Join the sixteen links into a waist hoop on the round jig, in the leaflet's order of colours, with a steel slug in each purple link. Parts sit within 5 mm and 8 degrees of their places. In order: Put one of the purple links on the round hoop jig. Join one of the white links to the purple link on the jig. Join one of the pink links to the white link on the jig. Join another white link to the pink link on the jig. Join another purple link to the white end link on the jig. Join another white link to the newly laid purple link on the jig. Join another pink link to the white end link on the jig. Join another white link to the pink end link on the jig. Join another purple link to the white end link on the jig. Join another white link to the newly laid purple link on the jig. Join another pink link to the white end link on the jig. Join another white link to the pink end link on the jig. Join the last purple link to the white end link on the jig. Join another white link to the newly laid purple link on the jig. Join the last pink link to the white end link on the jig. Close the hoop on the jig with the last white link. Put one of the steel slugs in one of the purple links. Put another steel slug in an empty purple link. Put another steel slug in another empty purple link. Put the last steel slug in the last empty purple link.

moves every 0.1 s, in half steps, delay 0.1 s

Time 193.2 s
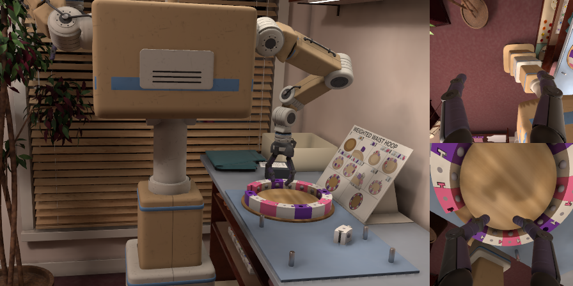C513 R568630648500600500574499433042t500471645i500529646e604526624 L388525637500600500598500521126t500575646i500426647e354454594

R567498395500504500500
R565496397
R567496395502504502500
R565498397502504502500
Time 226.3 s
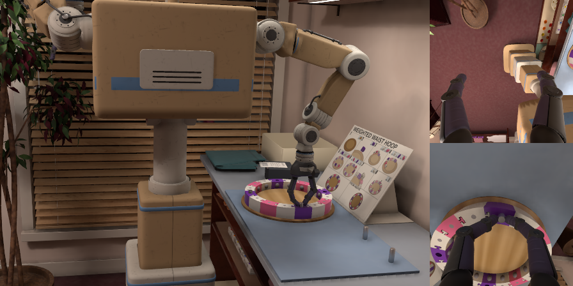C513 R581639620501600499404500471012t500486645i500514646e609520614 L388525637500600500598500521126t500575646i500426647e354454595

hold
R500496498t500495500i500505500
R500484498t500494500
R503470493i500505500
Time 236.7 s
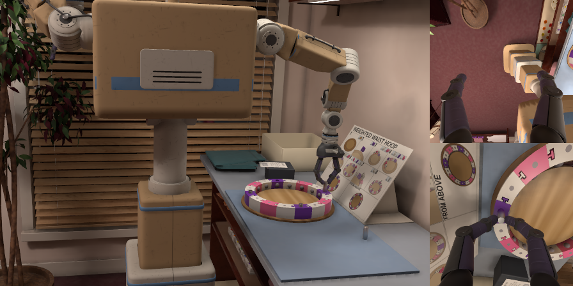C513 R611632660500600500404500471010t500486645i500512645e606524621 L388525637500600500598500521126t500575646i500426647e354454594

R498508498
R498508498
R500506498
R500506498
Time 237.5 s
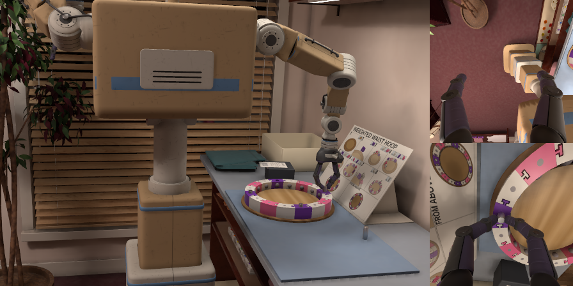C513 R610637660500600500404500471010t500486645i500512645e604528622 L388525637500600500598500521126t500575646i500426647e354454594

R497504496
hold
hold
hold
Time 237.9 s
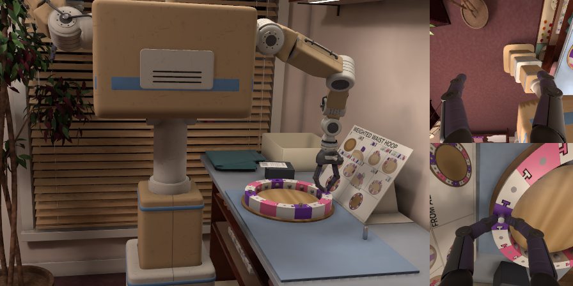C513 R610639660500600500404500471010t500486645i500512645e603529622 L388525637500600500598500521126t500575646i500426647e354454594

Rt500506498i500491497
Rt500501500i500499500
Rt500498500i500502500
hold
hold
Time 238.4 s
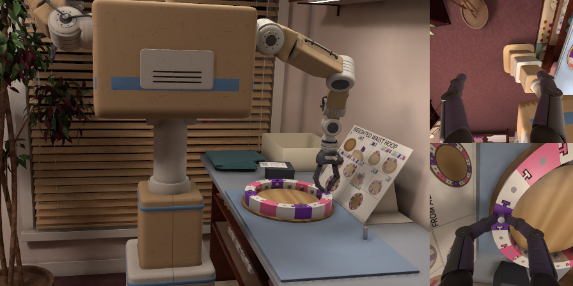C513 R610639660500600500404500471013t500485646i500514646e603529622 L388525637500600500598500521126t500575646i500426647e354454594

hold
R500490498t500495500i500505500
R499476496t500494501i500506501
R501464482i500506501
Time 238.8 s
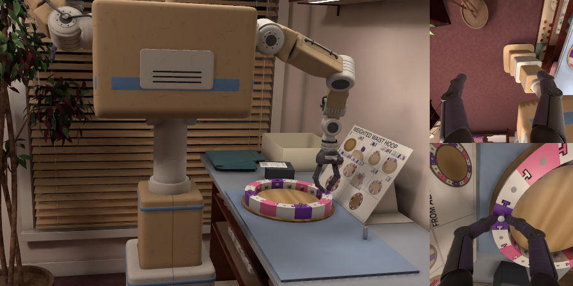C513 R611638660500600500404500471016t500483645i500515645e603529622 L388525637500600500598500521126t500575646i500426647e354454594

R509456454
R515464425500498500500
R517478400
R519490386500498502500
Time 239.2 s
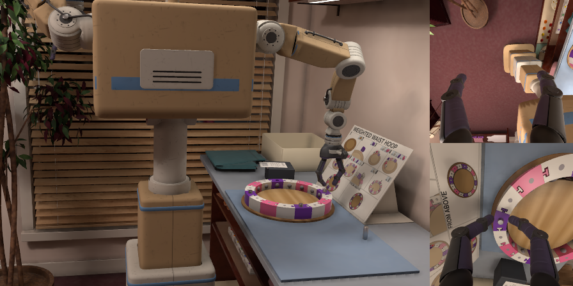C513 R612631654501600500404501471026t500479646i500521646e609516618 L388525637500600500598500521126t500575646i500426647e354454594

R521496384
R522498381500498502500
R523498383
R523496383
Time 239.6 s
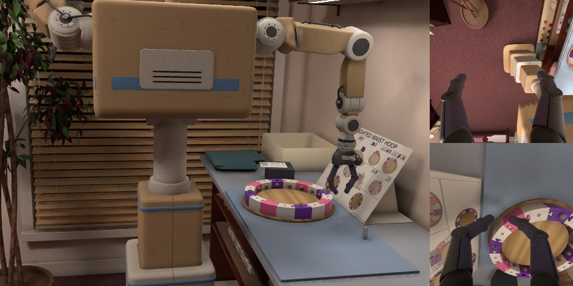C513 R617630626500600500405500469026t500479646i500521646e610505617 L388525637500600500598500521126t500575646i500426647e354454594

R523496383502498500500
R522498379502496500500
R521500387
R517508402
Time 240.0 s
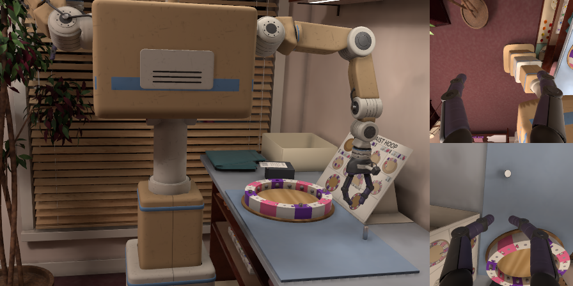C513 R623630601500600500406500467026t500479646i500521646e611506613 L388525637500600500598500521126t500575646i500426647e354454595

R511522429500498500500
R505526457
R502514484
R499504496
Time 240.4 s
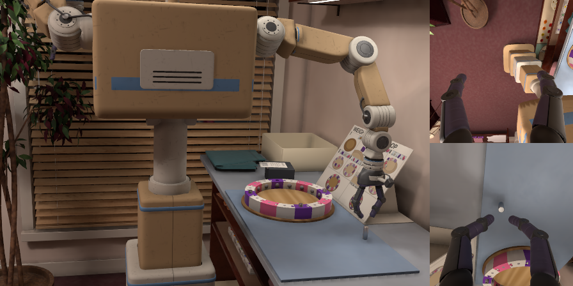C513 R626634585500600500406500466026t500479646i500521646e611514606 L388525636500600500598500521126t500575646i500426647e354454595

hold
hold
hold
R500498498
hold
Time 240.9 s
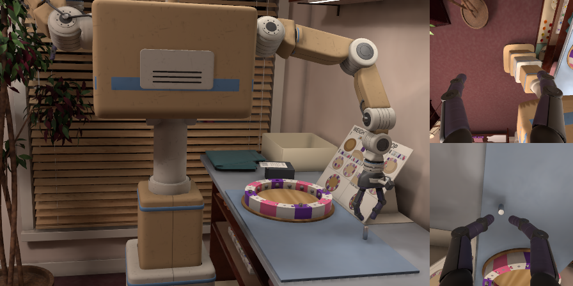C513 R626635585500600500406500466026t500479646i500521646e611515606 L388525637500600500598500521126t500575646i500426647e354454595

R500504498
R500510498500502500500
R497518496
R497526496
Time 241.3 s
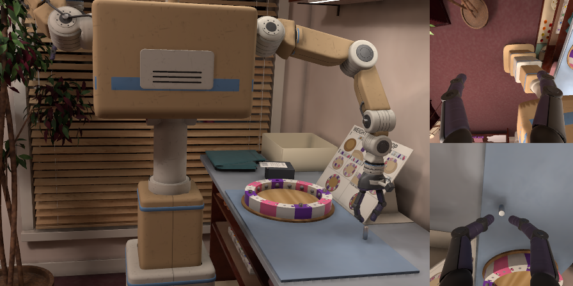C513 R626637585500600500406500467026t500479646i500521646e611516605 L388525637500600500598500521126t500575646i500426647e354454595

R499528496
R500524498t500503500i500496500
R498514498t500504499i500496499
R498504498t500503500i500497500
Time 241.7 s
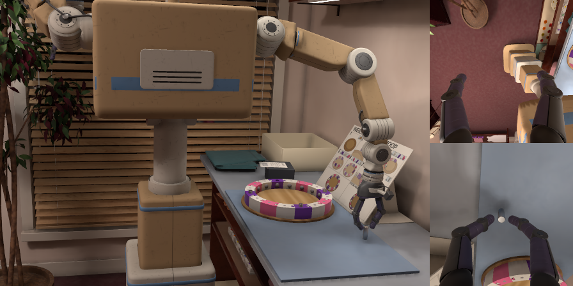C513 R626643585500600500406500467023t500480646i500519646e610522602 L388525637500600500598500521126t500575646i500426647e354454595

Rt500504499i500495499
R500498498t500500501i500500501
Rt500504499i500495499
Rt500502501i500498501
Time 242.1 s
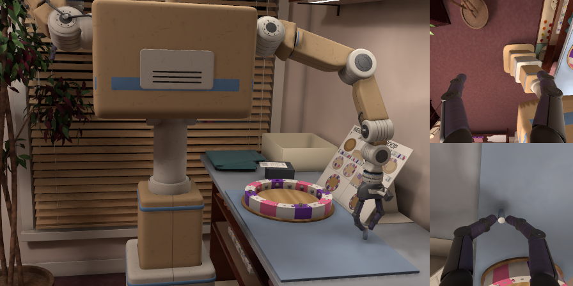C513 R626644585500600500406500467017t500483646i500516646e610523602 L388525637500600500598500521126t500575646i500426647e354454595

Rt500505500i500496500
Rt500499500i500500501
Rt500504498i500492497
Rt500509495i500485493
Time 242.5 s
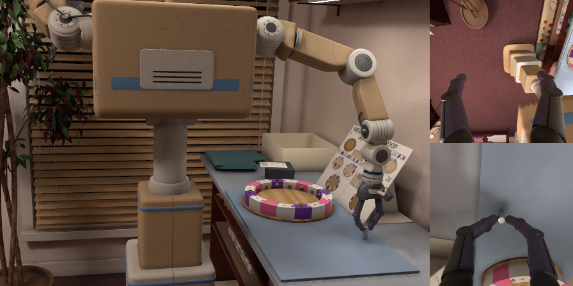C513 R626644585500600500406500467014t500485646i500515647e610522602 L388525637500600500598500521126t500575646i500426647e354454595

Rt500512494i500482491
Rt500512495i500484492
Ri500483493
hold
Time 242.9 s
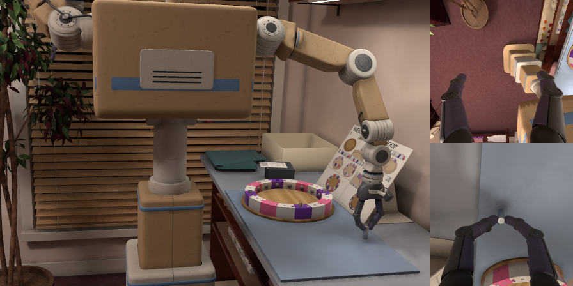C513 R626644585500600500406500467010t500486645i500512645e610523602 L388525637500600500598500521126t500575646i500426647e354454595

hold
R498482498
R498464498
R498440498
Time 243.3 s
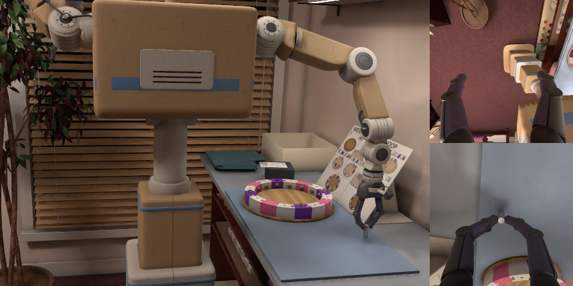C513 R626641585500600500406500467010t500487645i500513646e610521602 L388525637500600500598500521126t500575646i500426647e354454595

R496424503
R485436523
R473458547
R459480575
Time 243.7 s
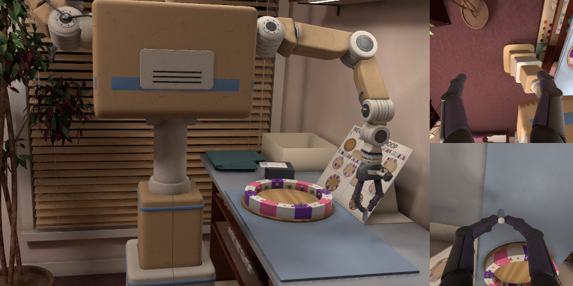C513 R624628588501600500406501467010t500487645i500513646e611510609 L388525637500600500598500521126t500575646i500426647e354454595

R446492597
R441496604
R441496604
R441496606
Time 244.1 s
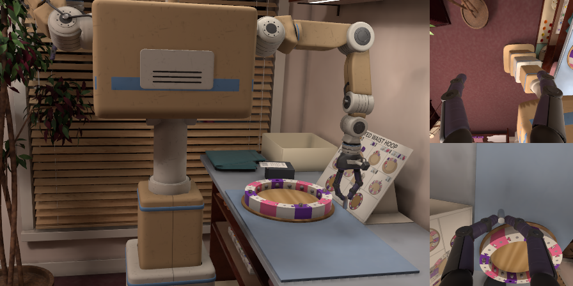C513 R613627609500600500406500467010t500487645i500513646e610502616 L388525637500600500598500521126t500575646i500426647e354454595

R441496606
R441496604
R441496606
R441496606
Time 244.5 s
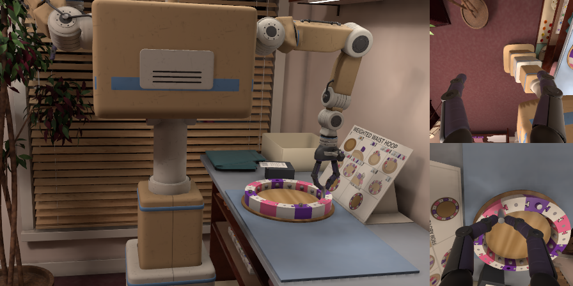C513 R600627633500600500406500467010t500487645i500513646e610502618 L388525637500600500598500521126t500575646i500426647e354454595

R441496604500500500500
R443496602e479590519
R441496604
R437496607
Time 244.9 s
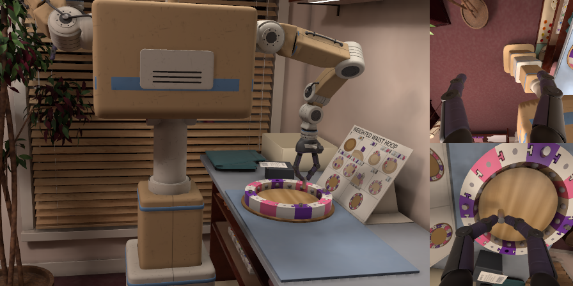C513 R588627657499600501406500467010t500487645i500513646e608518619 L388525637500600500598500521126t500575646i500426647e354454594

R439498602
R441498602
R444500596
R457508573
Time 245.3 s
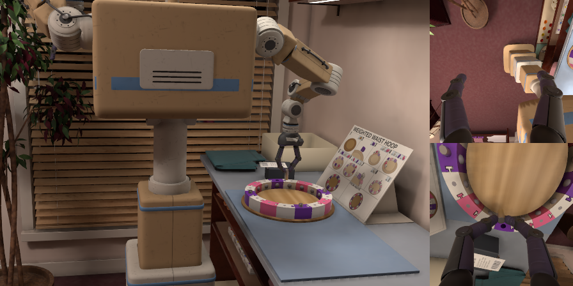C513 R575627680499600500406499467010t500487645i500513646e595535633 L388525637500600500598500521126t500575646i500426647e354454594

R471516549
R486514524
R495506505502500500500
R500500498
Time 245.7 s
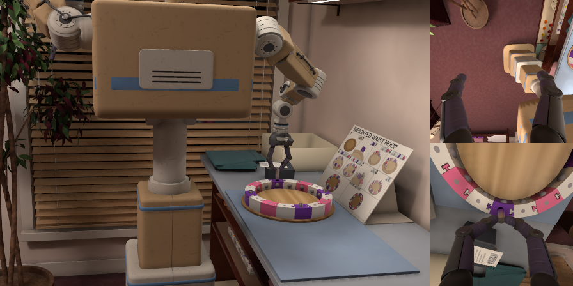C513 R569630690500600500406499467010t500487645i500513646e584539643 L388525637500600500598500521126t500575646i500426647e354454594

hold
hold
hold
hold
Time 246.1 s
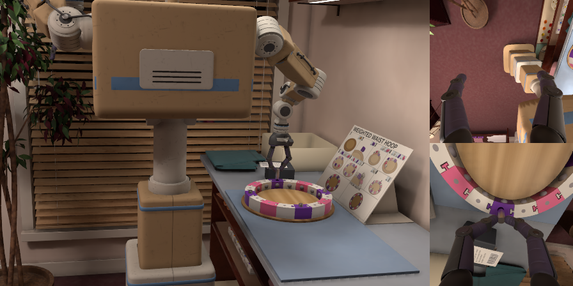C513 R570630690499600500406499467010t500487645i500513646e584540643 L388525637500600500598500521126t500575646i500426647e354454594

hold
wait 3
R500500498
R502504498498500502500
R501506496
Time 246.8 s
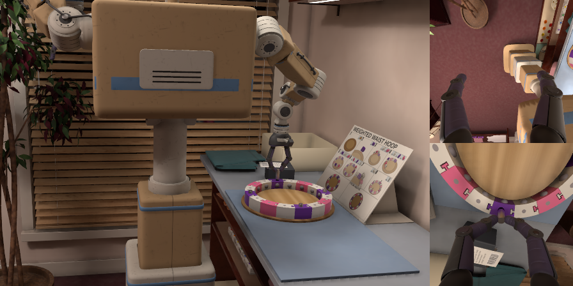C513 R570631690499600500406499467010t500487645i500513646e584540643 L388525637500600500598500521126t500575646i500426647e354454594

R499508496
R499508496
R500506498
R500506498
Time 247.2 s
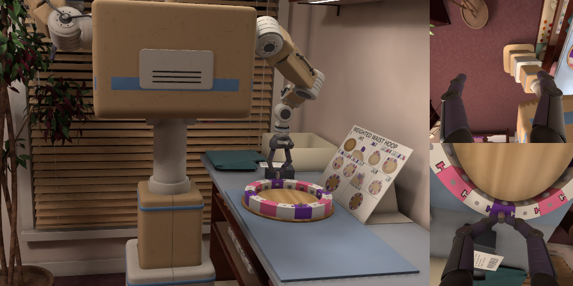C513 R570633690498600499406498467010t500487645i500513646e583541643 L388525637500600500598500521126t500575646i500426647e354454594

R500506498
R498508498
R497508496
R499506496
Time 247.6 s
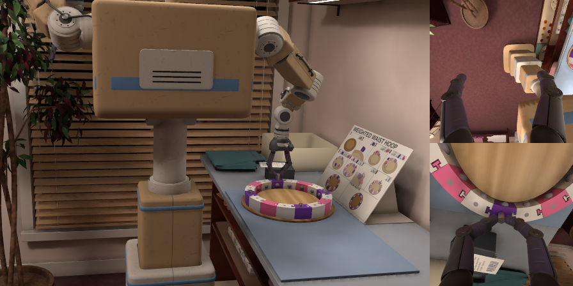C513 R570636690498600499406498467010t500487645i500513646e582541644 L388525637500600500598500521126t500575646i500426647e354454594

R499506496
R498506498t500511496i500482492
R500506498
R500502498
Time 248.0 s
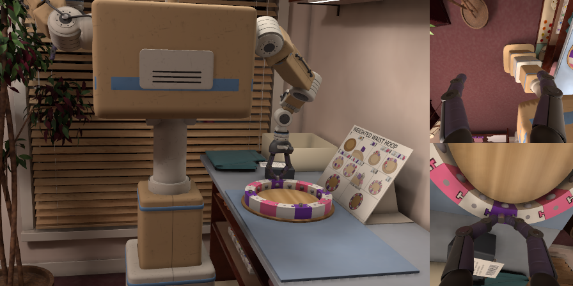C513 R570638690498600499406498467010t500486645i500512646e581542644 L388525637500600500598500521126t500575646i500426647e354454594

hold
hold
Rt500509497i500486494
Rt500503499i500494498
Rt500499500i500501500
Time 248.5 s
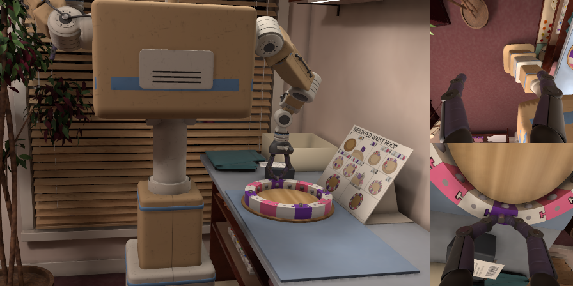C513 R570639690498600500406498467010t500486646i500512646e580543644 L388525637500600500598500521126t500575646i500426647e354454594

Rt500497500i500503500
hold
hold
Ri500501500
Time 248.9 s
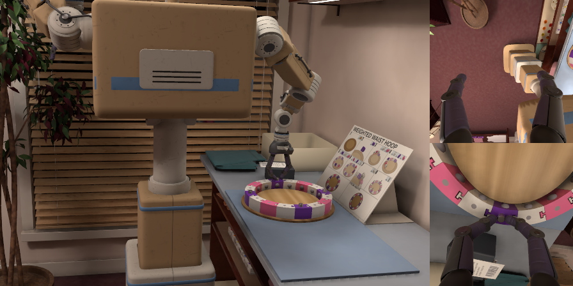C513 R570639690498600500406498467015t500483646i500515646e580543644 L388525637500600500598500521126t500575646i500426647e354454594

R499488496i500501500
R499474496
R500454490t500499500i500501500
R503438479t500495500i500506500
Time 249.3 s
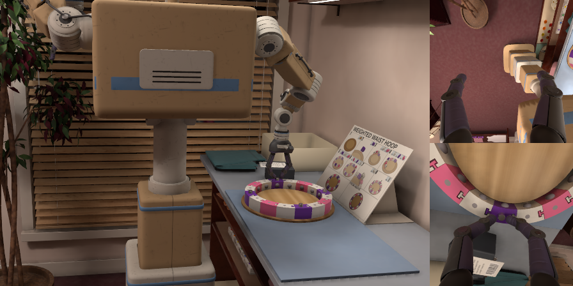C513 R570637690498600500406498467017t500483646i500516646e582542643 L388525637500600500598500521126t500575646i500426647e354454594

R509438454500500498500t500483500i500518500e552464472
R515444427t500472500i500528501e567448459
R520456406t500466500i500535500e569442447
R524466395t500464500i500538500
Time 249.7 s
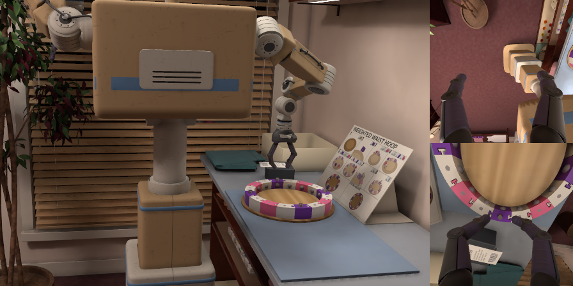C513 R572624681500600501406500467049t500466646i500531647e594534637 L388525637500600500598500521126t500575646i500426647e354454594

R522470395t500471499i500532499
R522468395t500483499
R522468395i500508499
R522468395t500498500
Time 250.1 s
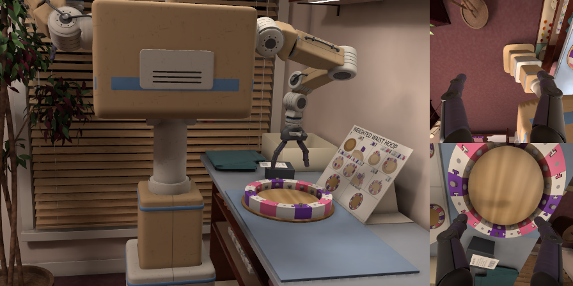C513 R577617659500600500406500467126t500427646i500572647e606519624 L388525637500600500598500521126t500575646i500426647e354454594

R519470400
R518470406
R517476425500500500500
R512482446
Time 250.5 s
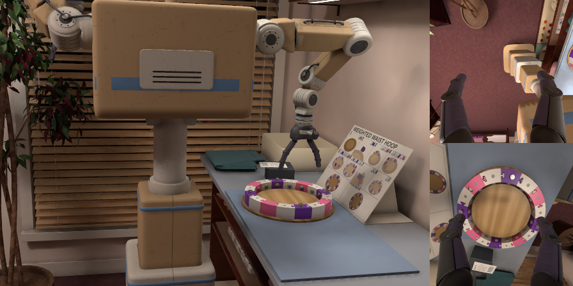C513 R582611638500600500406500467126t500425646i500574646e610498617 L388525637500600500598500521126t500575646i500426647e354454595

R507488469
R502494486
hold
hold
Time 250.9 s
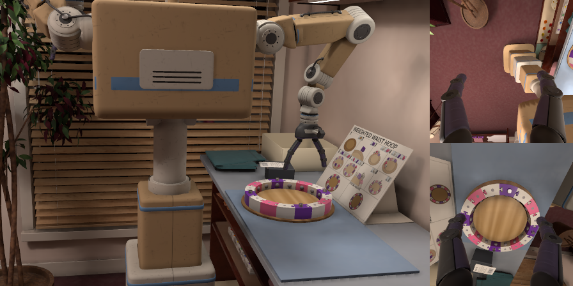C513 R584609630500600500406500467126t500425646i500574646e610491616 L388525637500600500598500521126t500575646i500426647e354454595

R500498498
hold
hold
hold
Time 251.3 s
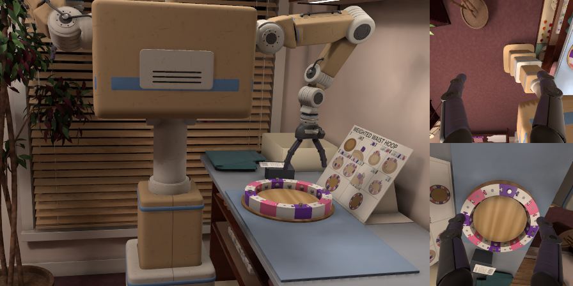C513 R584609630500600500406500467126t500425646i500574646e610491616 L388525637500600500598500521126t500575646i500426647e354454595

hold
hold
hold
hold
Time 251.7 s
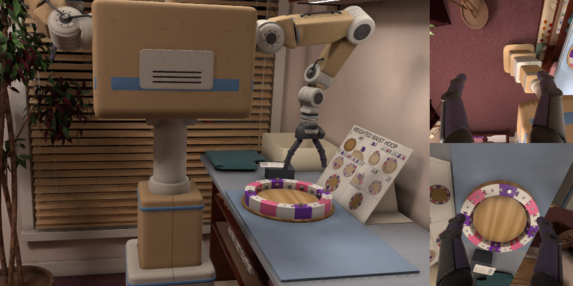C513 R584609630500600500406500467126t500425646i500574646e610491616 L388525637500600500598500521126t500575646i500426647e354454595

done
